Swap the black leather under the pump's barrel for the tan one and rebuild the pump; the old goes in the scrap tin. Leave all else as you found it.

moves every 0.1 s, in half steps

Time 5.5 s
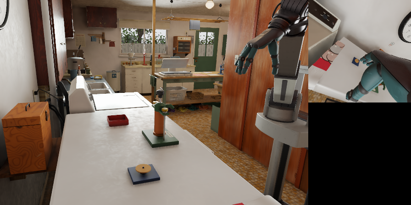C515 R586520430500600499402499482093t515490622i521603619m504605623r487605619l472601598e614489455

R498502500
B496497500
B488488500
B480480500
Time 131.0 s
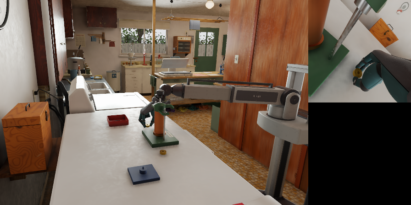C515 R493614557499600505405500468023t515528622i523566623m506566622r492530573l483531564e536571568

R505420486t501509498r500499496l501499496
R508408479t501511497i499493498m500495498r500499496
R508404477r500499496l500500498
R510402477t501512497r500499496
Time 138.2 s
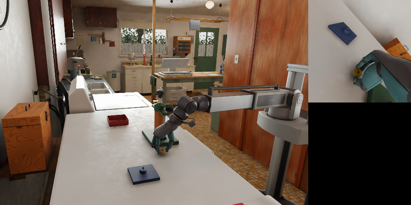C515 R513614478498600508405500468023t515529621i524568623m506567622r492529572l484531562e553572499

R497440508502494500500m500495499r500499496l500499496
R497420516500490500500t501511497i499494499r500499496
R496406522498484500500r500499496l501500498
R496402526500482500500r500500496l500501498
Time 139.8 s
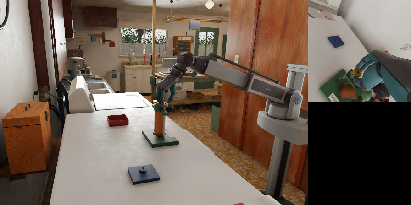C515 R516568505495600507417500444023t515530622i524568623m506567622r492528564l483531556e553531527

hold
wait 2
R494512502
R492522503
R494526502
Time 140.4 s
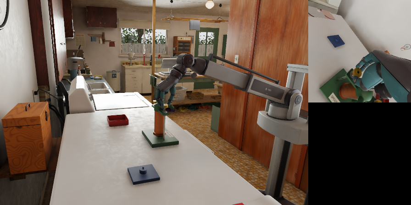C515 R516570505495600507417500445023t515530622i524568623m506567622r492528564l483531556e553533527

R496524502
R498516502
R498508500
hold
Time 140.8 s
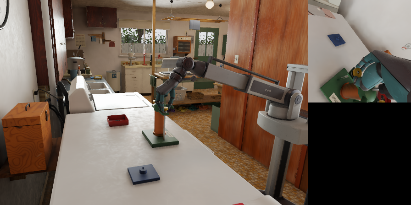C515 R515573505495600507417500445023t515529622i524568623m506567622r492528564l483531556e553536527

hold
Rt500508498i499495499m500497499
R496504500500498498500t500503500i500498500m500499500r500500499
Rt500499500i500501500m500501500r500500501
R498500502r499500500
R498484500502502502500i500501500m500501500r500500499
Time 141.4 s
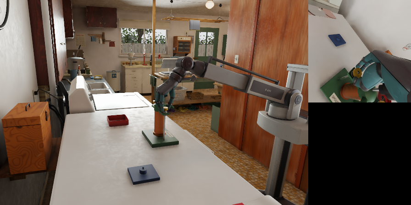C515 R515573505496600507417500444026t515527622i524569623m506568622r492528565l483531557e552536527

R498468498504504504500t500499500i500501500m500501500r500500499
R497468490513508507500t500497500i500503500m500503500
R497478488521514508500t500493500i500506500m500507500r500500503l500500502
R494486497527518512500i500505500m500506500r499501506l500500509
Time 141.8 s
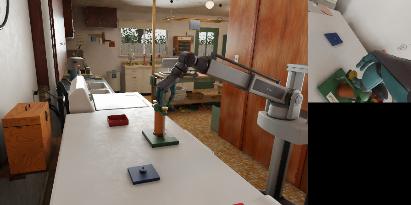C515 R515566504492598516414501449032t515525622i524572623m506571622r492528565l483531557e555530521

R493490507529520514500l500500506
R490494519529520516500r499503506l500501508
R488496525529518514500r500502505l499501505
R492502519523516512500
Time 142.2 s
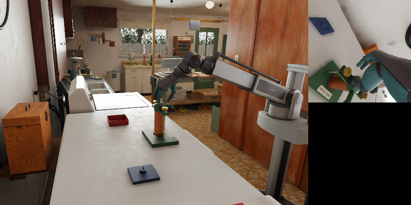C515 R514564507487593535408501461039t515521622i524575623m506575622r491530573l483531564e558530512

R495508508517512509500r500501503
R496508504510506505500r500500503l500501504
hold
hold
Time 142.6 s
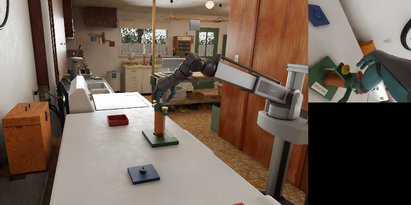C515 R513565509485588546405500468039t515521622i524575623m506575622r492531577l482532569e559533508

Rt500499500
Rt500496501i499504500m500497499
Rt500487502i497514499m499486493
Rt500478501i495523497m499474483
Rt500475500i494523496m500467469
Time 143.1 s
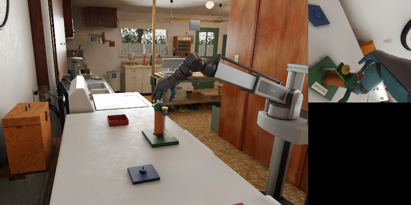C515 R513565509485588546405500468051t514509624i521588622m505561616r492531579l482532570e559533508

Rt500481498i494515496m501476472
Rm501488483
Rm501496493
Rm500499497
Rt500502500i500499500m500499498
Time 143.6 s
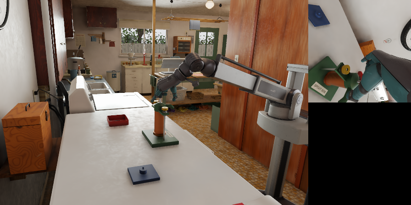C515 R513565509485588546405500468065t514490622i515603619m506537588r492531579l482532570e559533508

R496506502t500506500i500495501
R496508502t501509500i500493502
R498510502t500510500i500492502
R498510500t500511500i500494502
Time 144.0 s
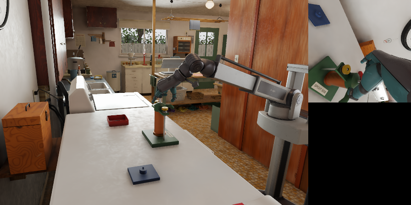C515 R513566509485588546405500468052t515499622i515596620m506536587r492531579l482532570e559534508

R498510500t500511500i500495501
R498510502t500511500i500494501
R498510502t500508500i500492501
R496508502t500506500i500493501
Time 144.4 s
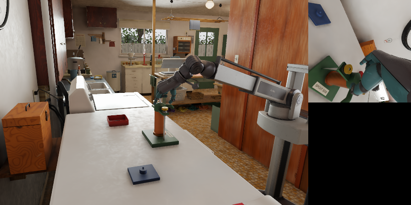C515 R513567509485588546405500468036t515511622i515589622m506536587r492531579l482532570e559535508

R496508500t500505500i500492501
R496510500t500504500i500491501
R498510500t500504500i500492500
R498510502t500504500i500495500
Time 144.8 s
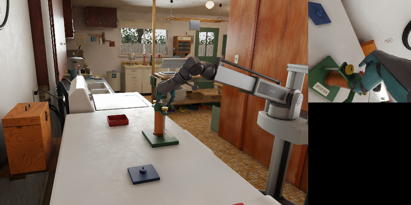C515 R513569509485588546405500468025t515517622i515578623m506536587r492531579l482532570e559536508

R498510502t500504500i499499500
R496510502t500499500i499498500
R496510500500498500500t500499500
R498510500t500501500i500501500
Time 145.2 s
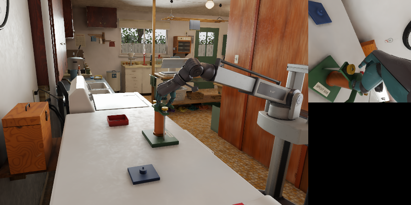C515 R513570509484588546406500467022t515519622i515575623m506536587r492531579l482532570e559538509

R498510500i500499500
R498510502
R498510502
R494510501
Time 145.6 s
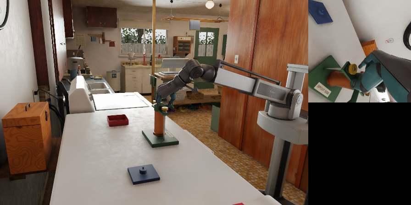C515 R513572509484588546406500467020t515520622i515575623m506536587r492531579l482532570e559539509

R475506492
R461504485
R475502470
R500502458
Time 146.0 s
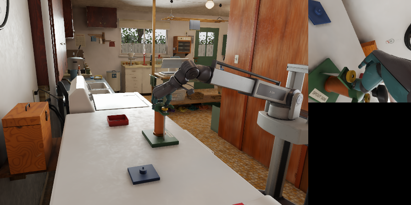C515 R508573507484588546406500467021t514519622i515574623m506536587r492531579l482532570e554540506

R514502449t504504500
R524502448t510508500
R552504473t517512500
R573508512t518511499
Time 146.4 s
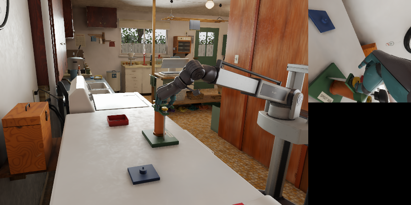C515 R515572498484587546406500466021t508519622i515574623m506536587r492531579l482532570e560539499

R550506540t514507499
R510502551t501500500
R484502553t496497501
R473504556i499491500
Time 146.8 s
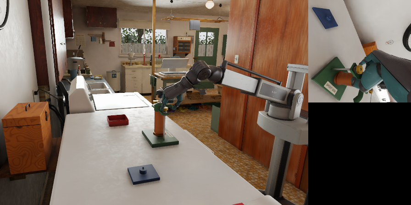C515 R520573505483588545406500466021t519524621i516585623m506536587r492531579l482532570e566540507

R448504522i499486500
R422504484i500488499
R444504459t499499500i500498500
R488502453i500502500
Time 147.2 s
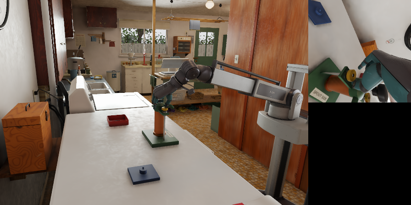C515 R508573506485588546406501467020t512518622i515571623m506536587r492531579l482532570e554540506

R514502449500500500500
R524502450t510507500
R554504475t517510500i500501500
R575508512t519510500
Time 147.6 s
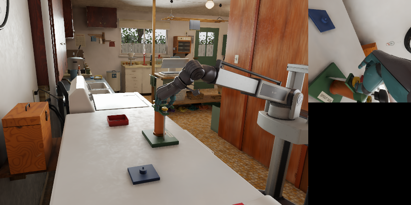C515 R512572499484587546406501467024t503516621i515573623m506536587r492531579l482532570e559539499

R552508540t514506500
R508502549t501500500
R482502554t495498500
R473504558i498492500
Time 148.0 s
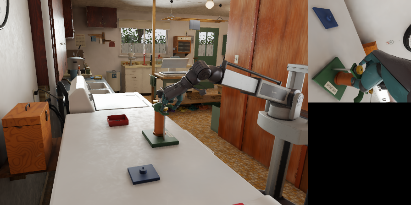C515 R520573504484588546406500466021t519524622i517583623m506536587r492531579l482532570e565540507

R448504524t497498500i498486500
R424504484i500489499
R444504459i500498500
R488502453i500502500
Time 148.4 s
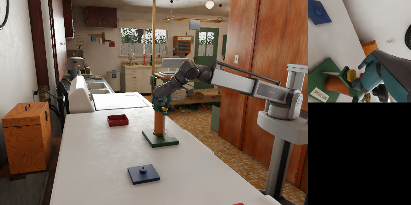C515 R508573506485587546406501467020t512518622i515571623m506536587r492531579l482532570e554540506

R514502451t503503500
R524502450t510507500i500502500
R552504473t517510500
R575508512t519510500
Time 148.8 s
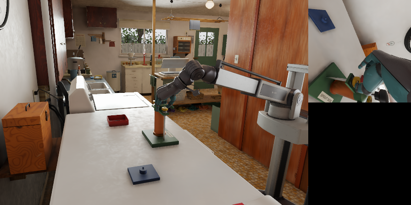C515 R512572499484587546406501467024t503516621i515573623m506536587r492531579l482532570e559539499

R552508540t515506500
R510502549t501500500
R482502554t496497501
R473502556t495497501i499492500
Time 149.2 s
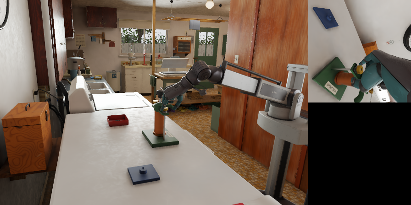C515 R520573506484587546406500466023t518523622i516585623m506536587r492531579l482532570e565540507

R448502524i499486500
R425504486i500488500
R444504461i499497500
R488502453i500501500
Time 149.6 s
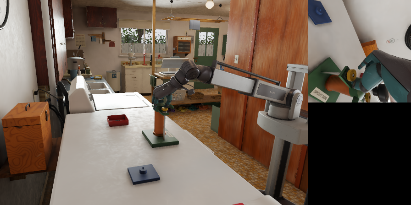C515 R508573506485587546406501467020t512518623i515571623m506536587r492531579l482532570e554540506

R514502449i500503500
R524504450t510507500
R552504473t517510500
R573508512t519510500
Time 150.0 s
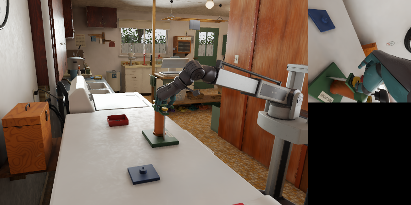C515 R514572499485587546406501467020t507520622i515573623m506536587r492531579l482532570e560539499

R550508540t515506499
R510502549t501500500
R485502555t496497501
R481504560i498492500
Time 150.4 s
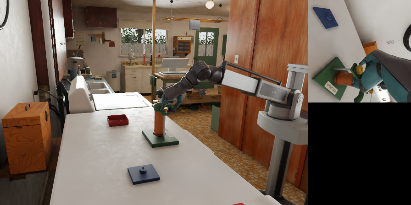C515 R520573506484587546406500466023t518523622i516585623m506536587r492531579l482532570e565540507

R489502539t497498500i499486500
Ri500487500
Ri500495500
Ri500499500
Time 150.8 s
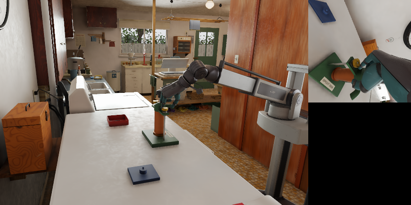C515 R518573512484588546406500467018t515521622i515572623m506536587r492531579l482532570e564540511

hold
Ri501501499
Ri501501499
hold
hold
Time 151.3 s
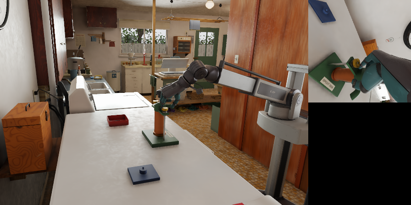C515 R518573511485587546406501467018t515521622i515573622m506536587r492531579l482532570e564540511

hold
R457504486i500501500
R421504471i500501500
R440502459
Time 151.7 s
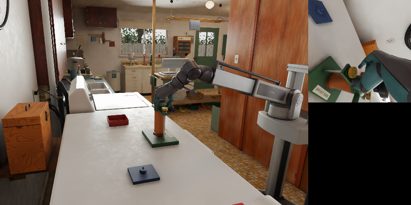C515 R509574507485587546405501467020t515520622i515574622m506536587r492531579l482532570e556540508

R488500455i500501501
R514500451
R524502450t509508500
R552504471t516511500
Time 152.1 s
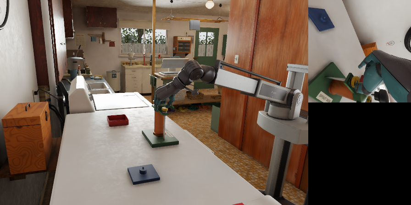C515 R512572499484587546406501467024t503517621i515575623m506536587r492531579l482532570e557540500

R573508512t518510500
R552508540t515506500
R508502549t501500500
R482502554t496497501
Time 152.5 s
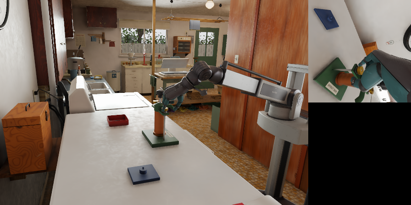C515 R521573503484588545406500466020t520525621i517582623m506536587r492531579l482532570e567540504

R473502556i499491500
R448502524t497498500i499486500
R425504486i499487499
R444504461i499497500
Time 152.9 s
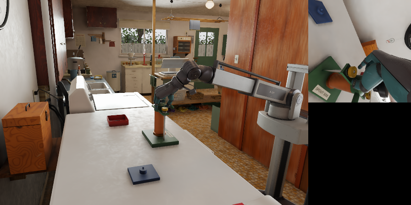C515 R509573508485588546406501467017t515521622i515570623m506536587r492531579l482532570e557540508

R486502453i499502500
R514502449
R524502450t509506500i500502500
R552504473t517509501
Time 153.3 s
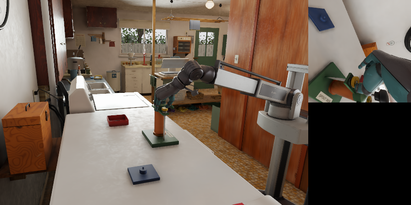C515 R512573499484587546406501467023t503516621i515573623m506536587r492531579l482532570e556540500

R575508512t518510500
R552508540t515506500
R508502549t501500500
R482502554t496498500
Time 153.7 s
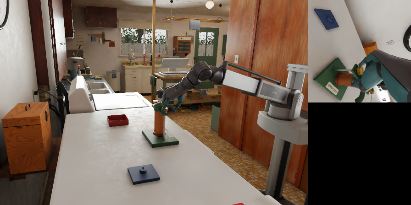C515 R520573504484588546406500466022t519523622i516584623m506536587r492531579l482532570e567540504

R473502558t495497500i499492499
R448502524t497498500i499486499
R425504486i500488499
R444504459i499498500
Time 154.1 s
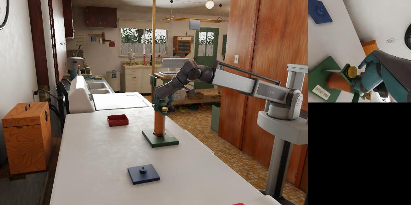C515 R509574508485588546406501467018t515521622i515571622m506536587r492531579l482532570e557540508

R488502453i500502501
R514502451
R524502450t509507500
R552504473t517510500
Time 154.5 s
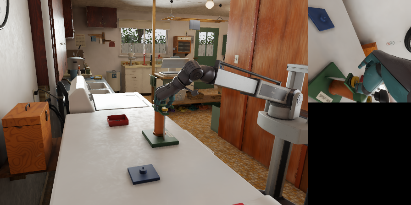C515 R512573499484587546406501467024t503516621i515574623m506536587r492531579l482532570e556540500

R573508512t518510500
R552508540t514506500
R510502549t501500500
R484502553t496497501
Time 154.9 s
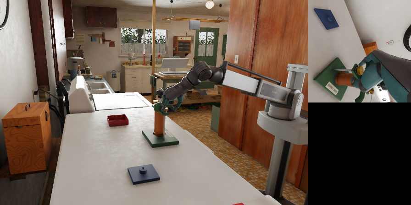C515 R521573503484588545406500466020t520524621i517582623m506536587r492531579l482532570e567540504

R473504556i498491500
R448504524t497498500i499486499
R425504486i500488499
R444502461i500498500
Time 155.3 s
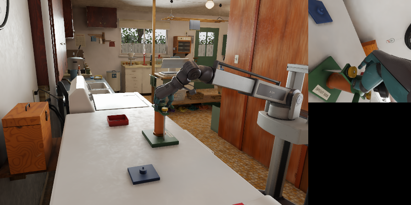C515 R511574509485588546406501467018t515521622i515571622m506536587r492531579l482532570e557541508

R486502453i500502500
R514502449i500503500
R524502450t509507500i500502500
R554504473t517509500
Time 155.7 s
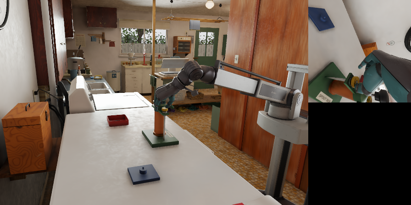C515 R511573500485587546406501467025t502515621i515573623m506536587r492531579l482532570e556540500

R575508512t518510500
R552508540t515506500
R508502549t501500500
R482502554t496498501
